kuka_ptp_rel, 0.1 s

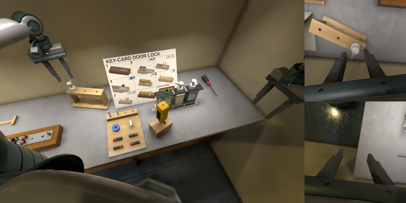R joints 89 55 -85 109 -89 94 -69, 569 -318 220, 0 0 -100, 84 55 0, 68. L joints 92 86 -89 98 90 -92 58, 475 628 212, 0 0 -100, -73 69 0, 47. Torso joints 762. Base. Camera 127 25 661, 59 20 -78, 31 -95 0

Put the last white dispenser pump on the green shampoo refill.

L: PTP_REL {A1 -1.12, A2 -0.03, A3 -0.50, A4 -0.05, A5 -0.29, A6 1.59, A7 -1.01}
